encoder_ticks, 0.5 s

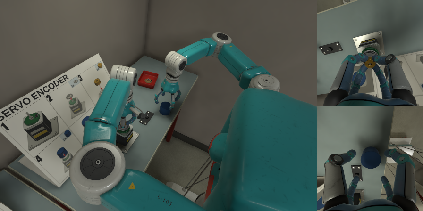R joints 82 67 -70 120 94 -87 -64, 404 -234 80, -1 0 -100, -70 72 1, 85, tips 0 -49 123, 49 0 123, 0 49 123, -49 0 123. L joints 96 25 -71 77 -87 93 -168, 491 14 112, 0 0 -100, -51 86 0, 17, tips 0 15 122, 15 0 122, 0 -16 122, -15 0 123. Torso joints 331. Base. Camera 250 383 644, 21 -69 -69, -90 -42 14
2977,2814,1250,3417,3119,1064,1321,85,0,-49,123,49,0,123,0,49,123,-49,0,123,3144,2333,1241,2925,1059,3107,141,17,0,15,122,15,0,122,0,-16,122,-15,0,123,331,0,0,2048

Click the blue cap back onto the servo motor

2977,2814,1250,3417,3119,1064,1321,85,0,-49,123,50,0,123,0,50,123,-50,0,123,3146,2331,1240,2921,1061,3109,182,22,0,18,122,18,0,122,0,-19,123,-18,0,123,331,0,0,2048
